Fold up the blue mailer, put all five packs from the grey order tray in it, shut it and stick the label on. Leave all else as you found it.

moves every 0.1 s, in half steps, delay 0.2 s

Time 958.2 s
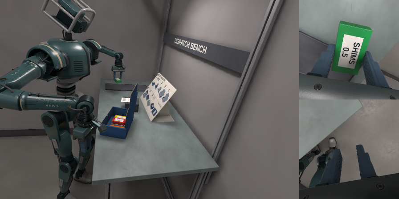C525 R451629391500600500477500403027e377570379 L449624609500600501417500445047e383558643

L546500402499476498500
L546500402499476498500
L546500402498476501500
L546500402498476501500
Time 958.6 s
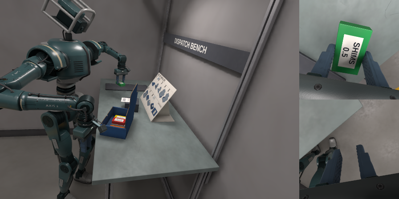C525 R451629391500600500477500403027e377570379 L459624587500600501428501431047e412560645

L546500402499476498500
L545498401499476498500e625504443
L542500400500476500500e618498433
L539500400500476500500
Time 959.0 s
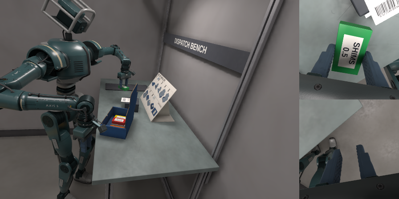C525 R451629391500600500477500403027e377570379 L469624566500600500441500419047e441562635

L533504397499476498500
L526504395499476498500
L517508394499476498500
L511510392499476498500
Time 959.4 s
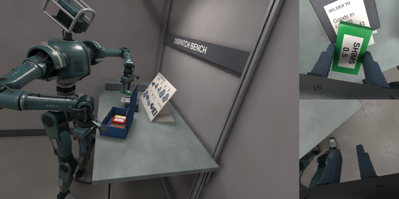C525 R451629391500600500477500403027e377570379 L475625547500600500455500411047e463563617

L503510392499476498500e557506399
L497512394500476500500
L493516395500478500500
L491522396499478498500
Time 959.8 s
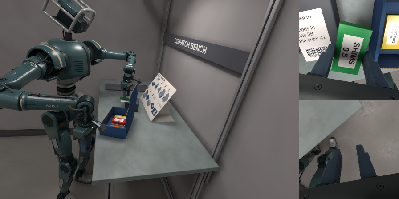C525 R451629391500600500478500403027e377571379 L477627520500600501474500403047e475565595

L492544410499480498500
L495568431499486498500
L497578460499492498500
L499572486e494536479
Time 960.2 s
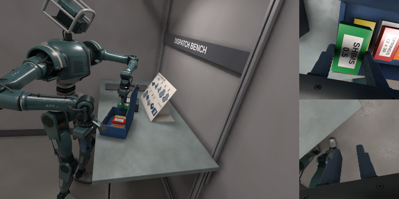C525 R451629390500600500477500403027e377571379 L475637501500600501488501401047e479572575

L499556498e495522494
L501536502498500501500
L501518502
hold
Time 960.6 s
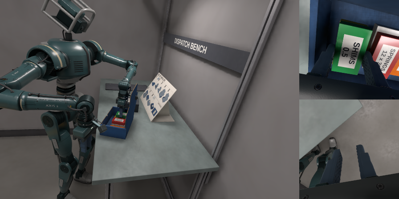C525 R451629391500600500477500403027e377570380 L475649499500600500489500401047e478578572

hold
L500486503502500499514
L500466503502500499510
L500444500
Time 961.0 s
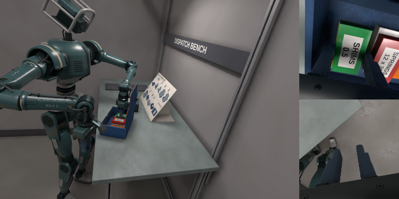C525 R451629391500600500477500403027e377570380 L475647499500600500489500401055e478578572

L500436500
L500440500
L500454500
L500474500
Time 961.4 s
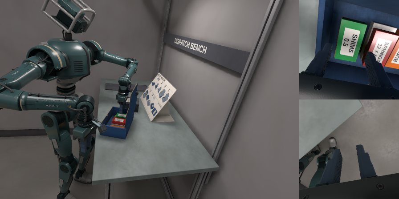C525 R451629391500600500477500403027e377570379 L475635499500600500489500401057e479572573

hold
hold
hold
B497498501
B490492505
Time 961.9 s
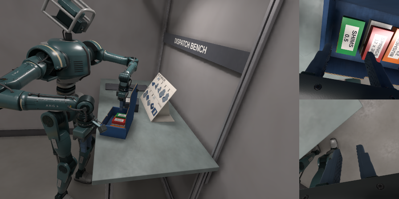C525 R451629391500600500478500403027e377570379 L475633499500600500489500401057e479571573

B480484511
B471477516
B463472519
B459468521
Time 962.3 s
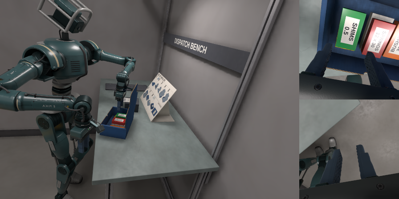C525 R446629389500600500480500402027e372570375 L467633497500600500492500400057e469571572

L500500500 B459467522
B461469521
B466474518
B474480513
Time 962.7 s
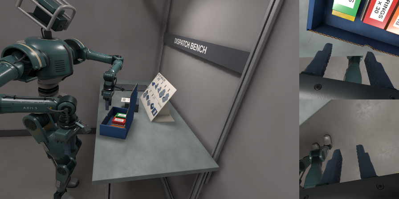C525 R432629383500600500487500401027e361570366 L445633493500600500499500400057e445571568

B484488508
hold
hold
hold
